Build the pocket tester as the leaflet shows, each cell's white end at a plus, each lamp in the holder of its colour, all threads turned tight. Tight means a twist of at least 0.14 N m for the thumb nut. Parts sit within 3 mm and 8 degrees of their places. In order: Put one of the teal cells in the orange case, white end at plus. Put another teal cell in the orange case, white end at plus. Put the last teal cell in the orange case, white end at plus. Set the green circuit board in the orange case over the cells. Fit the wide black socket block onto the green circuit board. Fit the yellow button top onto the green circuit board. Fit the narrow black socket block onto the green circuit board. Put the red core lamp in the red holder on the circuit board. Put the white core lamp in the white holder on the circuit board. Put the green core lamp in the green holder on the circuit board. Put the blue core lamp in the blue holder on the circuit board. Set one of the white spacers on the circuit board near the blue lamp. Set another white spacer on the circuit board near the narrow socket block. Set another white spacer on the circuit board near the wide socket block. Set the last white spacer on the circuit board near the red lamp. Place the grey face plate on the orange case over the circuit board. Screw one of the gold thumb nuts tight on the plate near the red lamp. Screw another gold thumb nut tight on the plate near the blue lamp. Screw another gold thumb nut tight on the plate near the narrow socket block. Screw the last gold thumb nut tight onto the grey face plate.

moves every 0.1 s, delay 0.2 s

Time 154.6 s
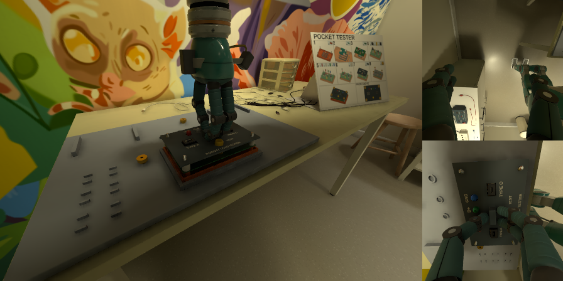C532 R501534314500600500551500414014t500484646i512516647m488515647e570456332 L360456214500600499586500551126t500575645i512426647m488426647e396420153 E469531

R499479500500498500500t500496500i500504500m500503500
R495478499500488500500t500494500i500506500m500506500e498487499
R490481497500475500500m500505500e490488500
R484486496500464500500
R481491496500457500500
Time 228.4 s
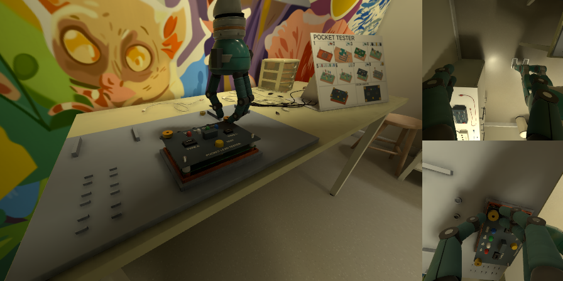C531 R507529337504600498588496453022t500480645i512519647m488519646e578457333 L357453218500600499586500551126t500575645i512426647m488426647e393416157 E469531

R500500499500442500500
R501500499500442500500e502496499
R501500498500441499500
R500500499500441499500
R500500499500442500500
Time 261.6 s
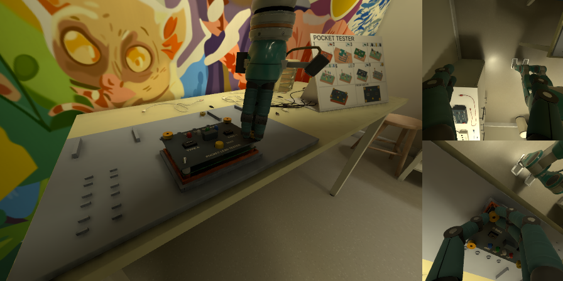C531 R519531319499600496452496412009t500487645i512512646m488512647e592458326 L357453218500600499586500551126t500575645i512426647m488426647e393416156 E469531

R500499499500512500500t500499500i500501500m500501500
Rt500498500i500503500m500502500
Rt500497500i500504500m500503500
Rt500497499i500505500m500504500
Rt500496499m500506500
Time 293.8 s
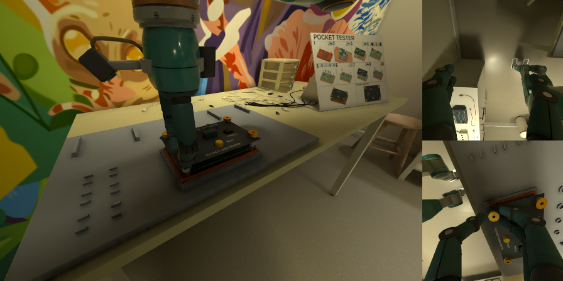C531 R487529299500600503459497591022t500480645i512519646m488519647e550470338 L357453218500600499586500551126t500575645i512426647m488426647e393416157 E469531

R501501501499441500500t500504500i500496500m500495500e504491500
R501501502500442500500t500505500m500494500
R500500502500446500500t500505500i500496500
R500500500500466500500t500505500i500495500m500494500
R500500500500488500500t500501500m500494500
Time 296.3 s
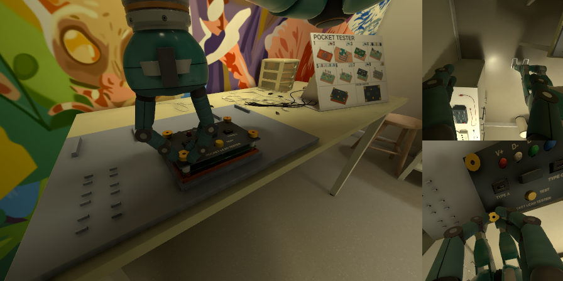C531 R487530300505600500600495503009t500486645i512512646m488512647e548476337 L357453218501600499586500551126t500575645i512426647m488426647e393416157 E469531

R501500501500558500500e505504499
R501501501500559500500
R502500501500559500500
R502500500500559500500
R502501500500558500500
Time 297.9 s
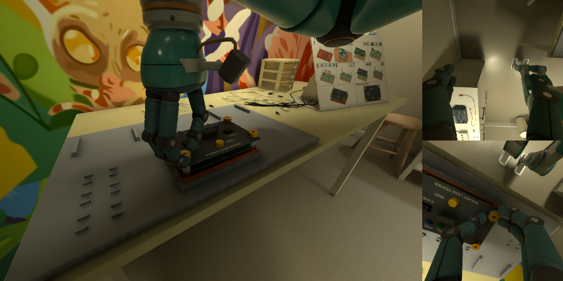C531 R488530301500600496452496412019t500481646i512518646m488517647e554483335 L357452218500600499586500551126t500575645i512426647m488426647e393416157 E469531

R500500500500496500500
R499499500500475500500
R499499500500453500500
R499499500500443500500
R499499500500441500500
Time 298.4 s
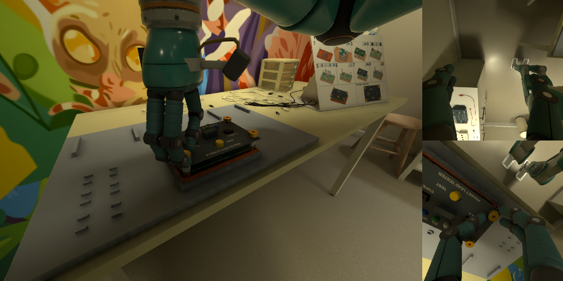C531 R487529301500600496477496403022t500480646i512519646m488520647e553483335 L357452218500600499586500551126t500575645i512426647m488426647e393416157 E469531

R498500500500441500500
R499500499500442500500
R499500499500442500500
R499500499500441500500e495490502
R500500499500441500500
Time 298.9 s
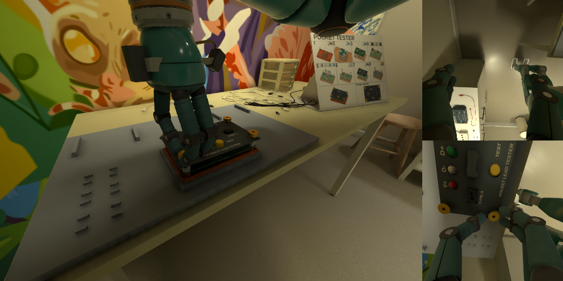C531 R487529300504600497577495436022t500480646i512519646m488520647e550479336 L357452218500600499586500551126t500575645i512426647m488426647e393416157 E469531

R500500499499442500500
R500500499499442500500
R501500499500441500500
R501500499500441500500
R500500499500442500500
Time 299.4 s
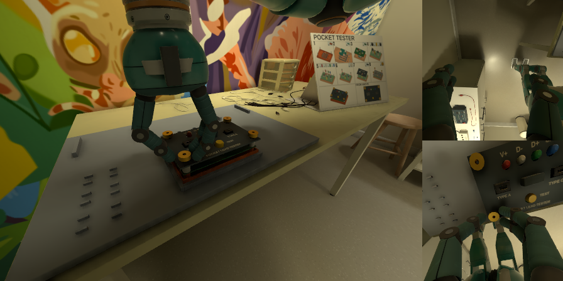C531 R487529300504600501585496552022t500480646i512519646m488520647e548475337 L357453218500600499586500551126t500575645i512426647m488426647e393416157 E469531

R501500499500442500500
R501500499500441500500
R501500500500441500500e504490502
R501500500499441500500
R502500500499441500500
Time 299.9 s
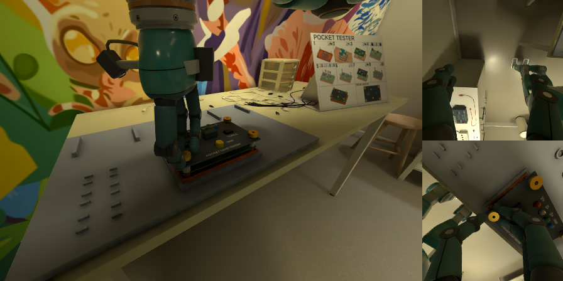C531 R487529299501600503502497600022t500480646i512519646m488520647e549472338 L357453218500600499586500551126t500575645i512426647m488426647e393416157 E469531

R502500501500442500500
R501501501500442500500
R500501501500441500500t500505499i500496500m500495499
R500501502500441500500m500494499e505490501
R500501502500446500500t500505500i500496500m500494500
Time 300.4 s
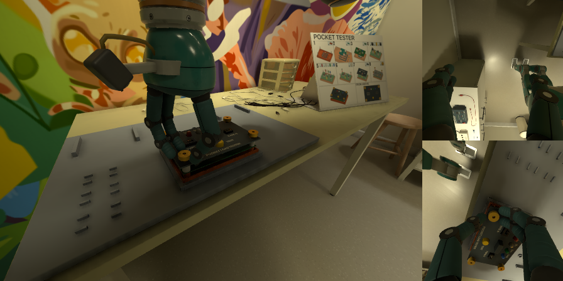C531 R488529300498600501406497535021t500481646i512518646m488519647e552468338 L357452218500600499586500551126t500575645i512426647m488426647e393416157 E469531

R500500501500466500500t500504500i500496500m500495500
Rt500499500i500496500m500495500
Rt500501500i500499500m500499500
Rt500505498i500498499m500497498
R500500500500504500500t500510496i500495497m500494497
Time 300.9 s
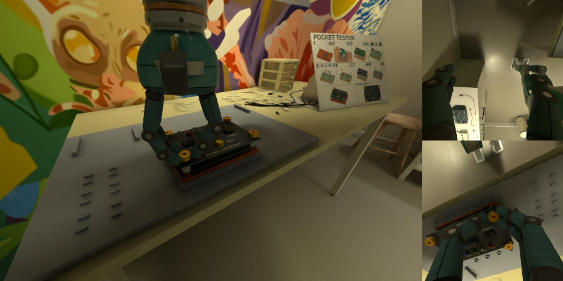C531 R488530300497600499401497483013t500483646i512514647m488513647e553465338 L357453218500600499586500551126t500575645i512426647m488426647e393416157 E469531

R500500499500525500500t500512495i500493497m500492497
R500500499500547500500i500493497
R499500499500556500500
R499500498500558500500
R499500499500559500500
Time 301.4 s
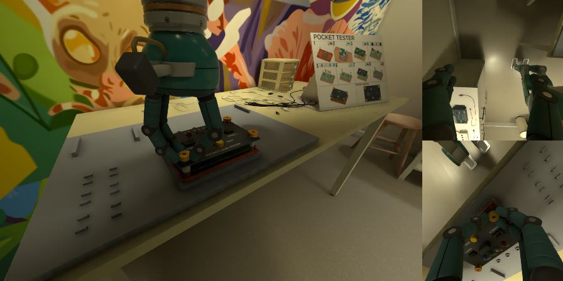C531 R488530300498600501405498531010t500486645i512513646m488512646e553467338 L357453218500600499586500551126t500575645i512426647m488426647e393416157 E469531

R499500499500559500500e493504499
R498500499500559500500
R498500500500559500500
R499500500500559500500
R499500500501558500500
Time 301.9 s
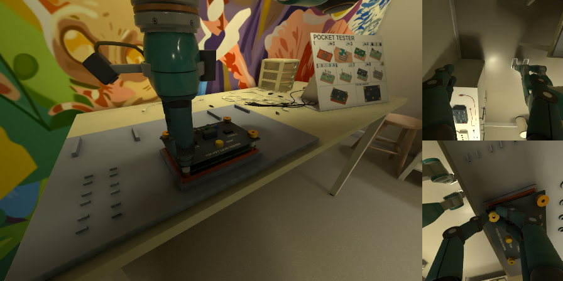C531 R487530299501600503486497599010t500486645i512513646m488512646e550471338 L357453218500600499586500551126t500575645i512426647m488426647e393416157 E469531

R499500501501558500500
R499500501500559500500e498504499
R499500501500559500500
R500500502500559500500
R500500502500559500500
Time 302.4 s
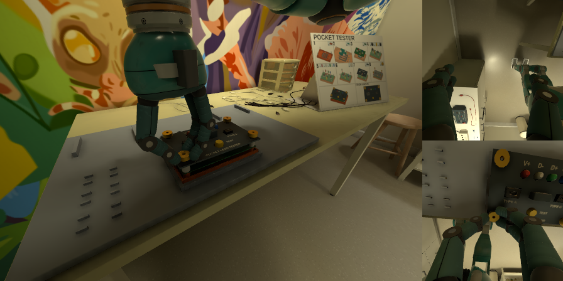C531 R487530300504600501589496546010t500486645i512513646m488512646e548475337 L357453218500600499586500551126t500575645i512426647m488426647e393416157 E469531

R501500502501558500500
R501500501501558500500
R501500501500559500500
R501500501500559500500e505504499
R502500501500558499500
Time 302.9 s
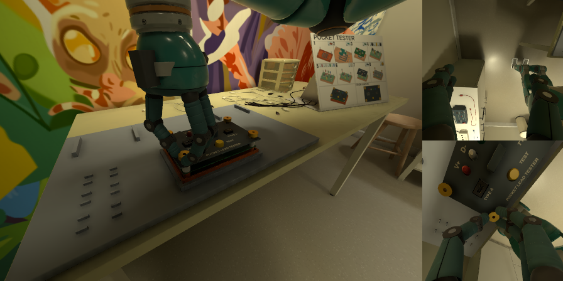C531 R487530300504600498586495450010t500486645i512513646m488512646e550479336 L357453218501600499586500551126t500575645i512426647m488426647e393416157 E469531

R502500500500558500500
R501500500500559500500
R501500500500559500500
R501500499500554500500t500507498i500495499m500494498
R501500499500534500500t500502499i500498499m500498499
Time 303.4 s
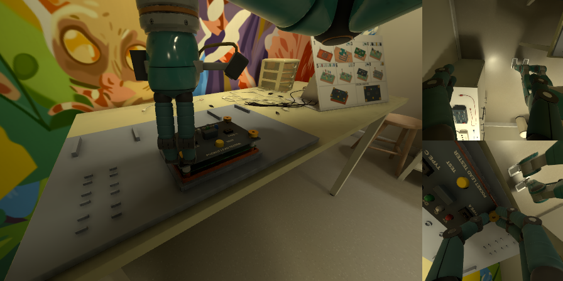C531 R487530301501600496492496400010t500486645i512513646m488512646e553483335 L357452218500600499586500551126t500575645i512426647m488426647e393416157 E469531

Rt500499500i500501500m500501500
Rt500498500i500502500m500502500
R500499500t500497500i500504500m500503500
Ri500504500m500504500
R500500500i500502500m500503500
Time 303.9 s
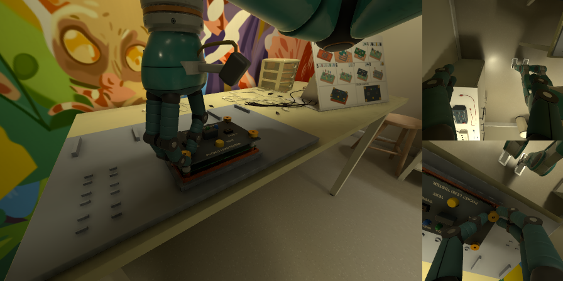C531 R488530300499600496453496412014t500483645i512515646m488514647e554485335 L357453218500600499586500551126t500575645i512426647m488426647e393416157 E469531

Rt500499500i500501500m500503500
R500500500500496500500t500499500i500501500
R499500500500476500500t500498500m500502500
R499499501500453500500i500502501e496490503
R499499500500443500500
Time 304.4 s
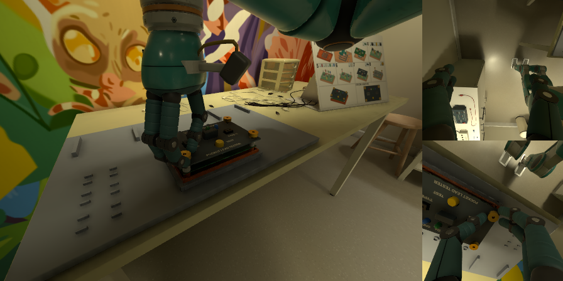C531 R487530300500600496468496405020t500481645i512518646m488518647e553484335 L357452218500600499586500551126t500575645i512426647m488426647e393416157 E469531

R499499500500442500500
R498499500500442500500
R499500499500441500500
R499500499500441500500
R499500499500442500500
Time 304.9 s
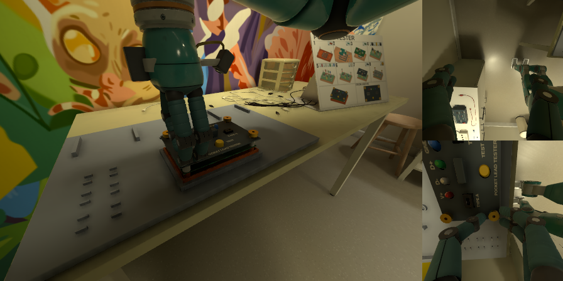C531 R487529301503600497561495421023t500480645i512519647m488519647e551480336 L357452218500600499586500551126t500575645i512426647m488426647e393416157 E469531

R500500499500442500500
R500500499500441500500e496490502
R500500499500441500500
R500500499499441500500
R501500499499442500500
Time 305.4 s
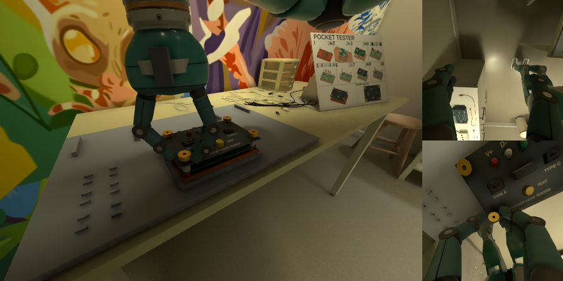C531 R487529300505600501598495521023t500480645i512519647m488519647e548476337 L357452218500600499586500551126t500575645i512426647m488426647e393416157 E469531

R501500499500442500500
R501500499500441500500
R501499499500441500500
R501500500500442500500
R501500500500442500500e505490501
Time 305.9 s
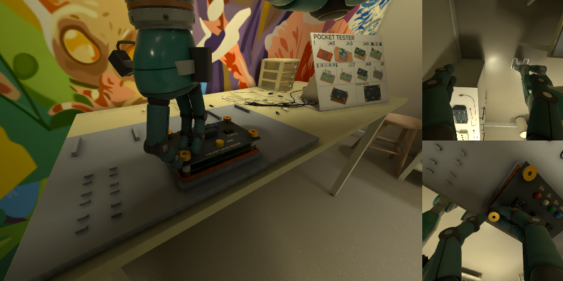C531 R487529300502600503523497597023t500480645i512519647m488519647e548473338 L357452218500600499586500551126t500575645i512426647m488426647e393416157 E469531

R501500500499441500500
R501500501499441500500
R501501501500441500500
R501500501500441500500t500504500i500495500m500496500
R501501501500442500500t500505500i500494500m500495500
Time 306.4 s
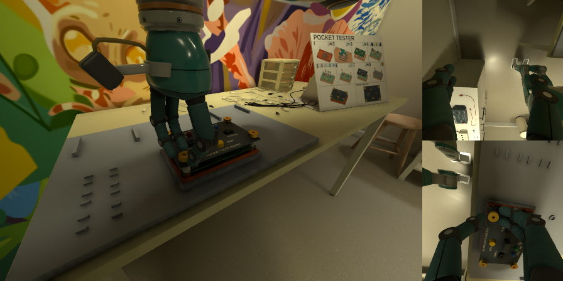C531 R488530300498600502416498554023t500480645i512519647m488519647e552469338 L357453218500600499586500551126t500575645i512426647m488426647e393416157 E469531

R500501502500446500500t500505500i500494500m500495500
R500500501500466500500t500505500i500494500m500495500
R500500500500488500500t500501500i500494500m500495500e498495500
Rt500502499i500498499m500499499
Rt500506498i500496498m500496498
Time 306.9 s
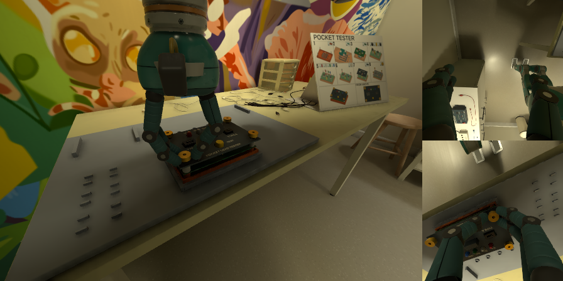C531 R488530300497600499402497483012t500484646i512513648m488514647e553466338 L357453218500600499586500551126t500575645i512426647m488426647e393416157 E469531

R500500500500504500500t500510496i500494497m500494497
R500500500500525500500t500512495i500492496m500492497
R500500499500547500500
R499500499500557500500i500492497m500491497
R499499499500559500500
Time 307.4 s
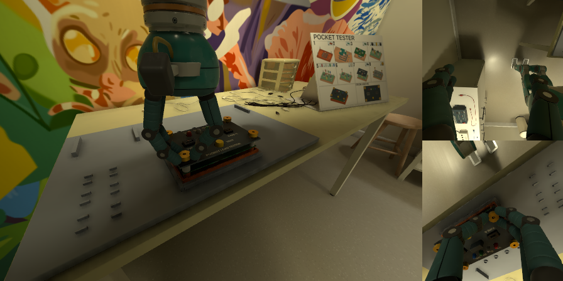C531 R488530300498600500402498519009t500486645i512511646m488513646e553467338 L357452218500600499586500551126t500575645i512426647m488426647e393416157 E469531

R499499499500559500500
R499500499500558500500e495503500
R499500500501558500500
R499499500501559500500
R499499500500559500500
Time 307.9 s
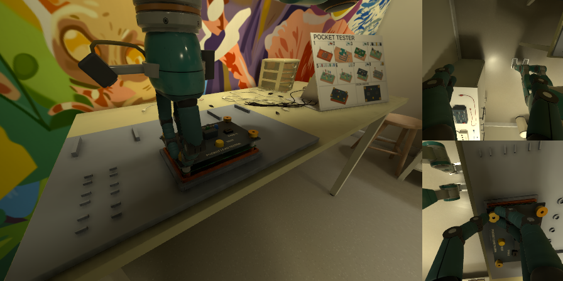C531 R487530300500600503474497597009t500486645i512511646m488513646e550471338 L357452218500600499586500551126t500575645i512426647m488426647e393416157 E469531

R499500500500559500500
R499500500500559500500
R499499501500559500500
R499499501500558500500
R499500501501558500500e500504499
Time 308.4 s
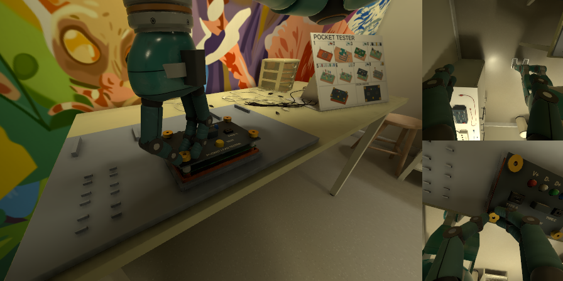C531 R487530300504600501576496565009t500486645i512511646m488513646e548476337 L357453218500600499586500551126t500575645i512426647m488426647e393416157 E469531

R500500501501559500500
R500499500500559500500
R500499500500559500500
R500500501501559500500
R501499501501558500500
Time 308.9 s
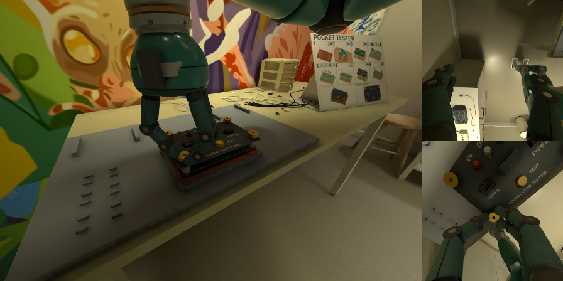C531 R487530300505600498591495460009t500486645i512511646m488513646e550479336 L357453218500600499586500551126t500575645i512426647m488426647e393416157 E469531

R501499501500558500500e506504499
R501499501500559500500
R501500500500559500500
R501500500500559500500
R501499500500555500500t500507497i500494498m500494497
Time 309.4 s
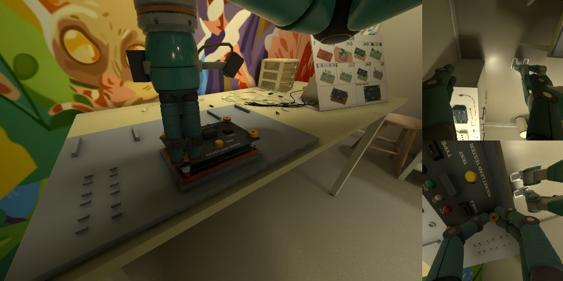C531 R487530301502600496515496401009t500486645i512511646m488513646e552482336 L357453218501600499586500551126t500575645i512426647m488426647e393416157 E469531

R500499500500534500500t500502499i500498499m500498499
R500499500t500499500i500501500m500501500
Rt500498500i500502500m500502500
Rt500497500i500503500m500503500
Rt500496500i500504500m500504500
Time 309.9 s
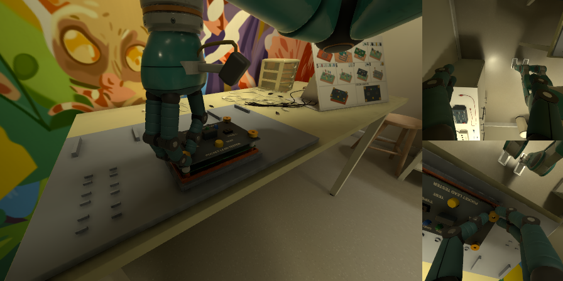C531 R488530300499600496453496412012t500484645i512513647m488514647e554485334 L357453218500600499586500551126t500575645i512426647m488426647e393416157 E469531

Rt500497500
Rt500499500i500504500m500503500
R500500500500496499500t500499500
R500499500500476500500
R499499500500453500500
R499499500500443500500
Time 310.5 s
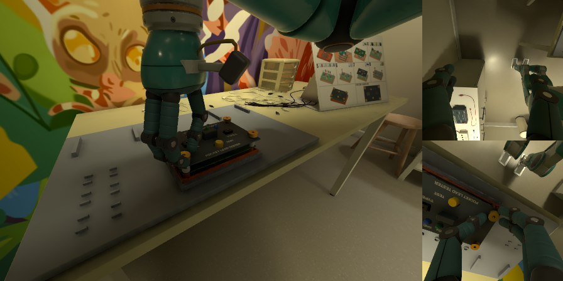C531 R488530300500600496455496411020t500481645i512518647m488519647e553485335 L357453218500600499586500551126t500575645i512426647m488426647e393416157 E469531

R499500500500442500500e494489503
R499500500500442500500
R499499499500441500500
R499500499500441500500
R499500499499441500500
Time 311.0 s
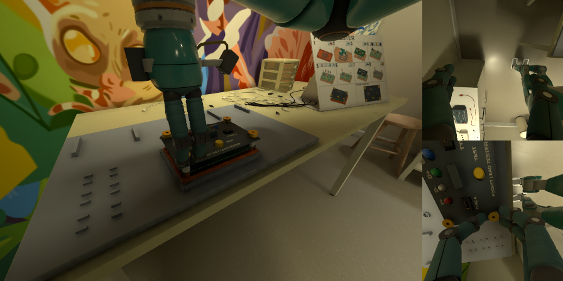C531 R487529301504600497561495421022t500480645i512519647m488519647e550480336 L357453218500600499586500551126t500575645i512426647m488426647e393416157 E469531

R499500499499442500500
R500500499500442500500
R500500498500441500500
R500499499500441500500
R501500499500442500500e501490502
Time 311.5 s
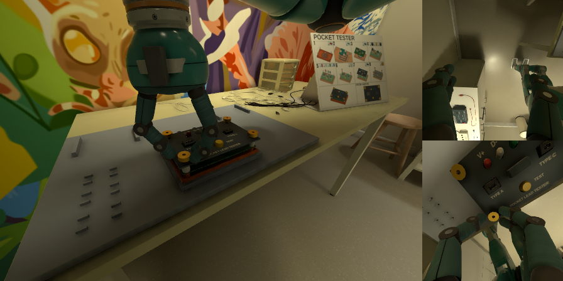C531 R487529300505600500599495510022t500480645i512519647m488519647e548477337 L357453218500600499586500551126t500575645i512426647m488426647e393416157 E469531

R501500499499442500500
R501500500499441500500
R501500499500441500500
R501500500500441500500
R501500500499442500500
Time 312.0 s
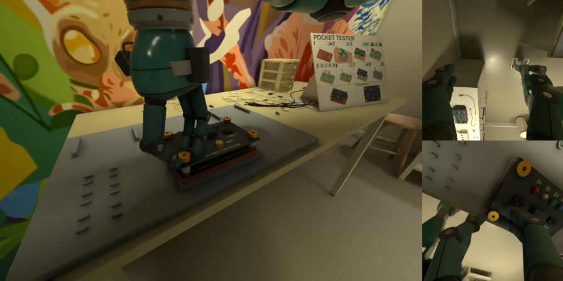C531 R487530300503600503534497594022t500480645i512519647m488519647e549473338 L357453218500600499586500551126t500575645i512426647m488426647e393416157 E469531

R501500500499442500500
R501500501500441500500
R502501501500441500500e506490501
R501501501500441500500t500503500i500495500m500496500
R500500501500442500500t500504500m500495500
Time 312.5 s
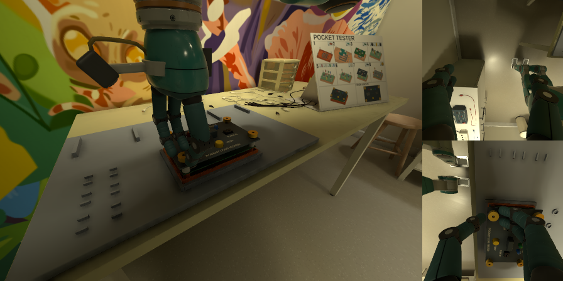C531 R488530300499600502423498563022t500480645i512519647m488519647e552469338 L357453218500600499586500551126t500575645i512426647m488426647e393416157 E469531

R500501502499446500500t500504500i500495500
R500500501499466500500t500504500i500494500m500495500
R500500500500488500500t500504500i500494500m500495500
Rt500504500i500499499m500495500
Rt500502499i500497498m500498499
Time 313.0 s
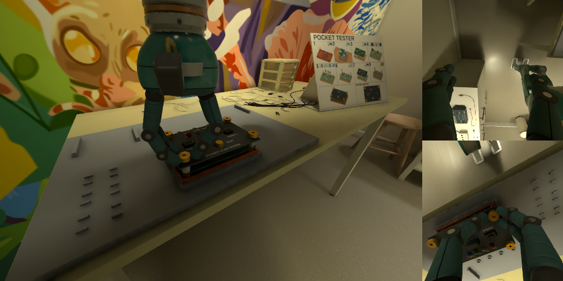C531 R488530300498600499401497484013t500484645i512514647m488514647e554467338 L357453218500600499586500551126t500575645i512426647m488426647e393416157 E469531

R500500500500504500500t500506497i500494497m500496498
R500500500500524500500t500507496i500493497m500495497
R500500499500545500500t500507497
R500500499500554500500
R500500499500555500500t500507498i500493498m500494498e494504499
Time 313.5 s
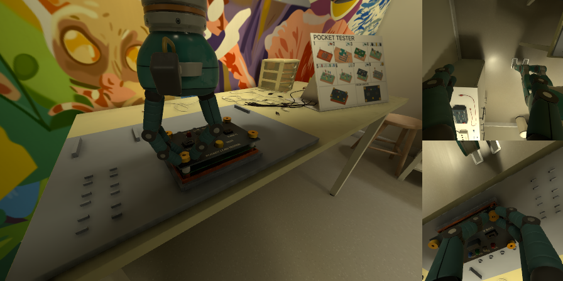C531 R488530300498600499400498498009t500486645i512512646m488512646e553467338 L357453218500600499586500551126t500575645i512426647m488426647e393416157 E469531

R499500499501555500500t500508497
R499499499501556500500t500509496i500492497m500493497
R499499500500556500500t500510496i500492497
R499500500500556500500m500492497
R499500500500556500500e495504499
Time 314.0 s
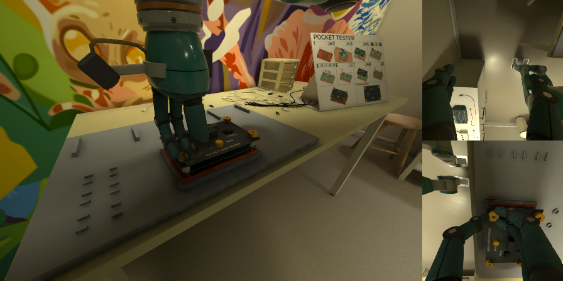C531 R487530300500600503458497590009t500486645i512512647m488512646e550471338 L357453218500600499586500551126t500575645i512426647m488426647e393416157 E469531

R499500500500555500500m500493498
R499500500500555500500
R499500501500556500500
R499500501501556500500
R499500501501555500500
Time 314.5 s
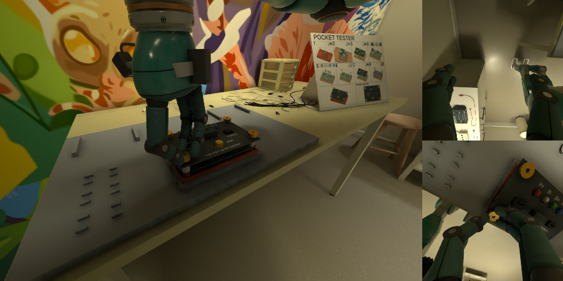C531 R487530300503600502549497587008t500486645i512512647m488512646e548474337 L357453218500600499586500551126t500575645i512426647m488426647e393416157 E469531

R500500501500555500500
R500500502500556500500e502504499
R500500502501556500500
R501500501501556500500
R501500501500555500500
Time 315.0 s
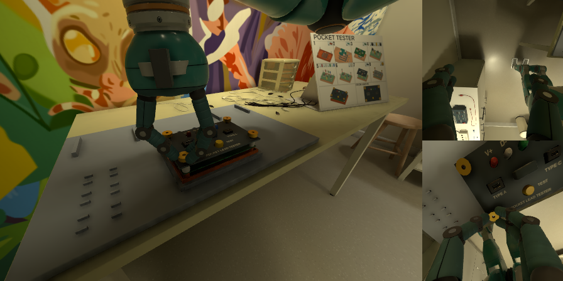C531 R487530300505600499599495489008t500486645i512512646m488512646e549479337 L357453218501600499586500551126t500575645i512426647m488426647e393416157 E469531

R501500501500551500500t500507497i500494498m500494498
R501499501500532500500t500502499i500498499m500498499
R500499500500511500500t500499500i500501500m500501500
Rt500498500i500502500m500502500
Rt500497500i500503500m500503500
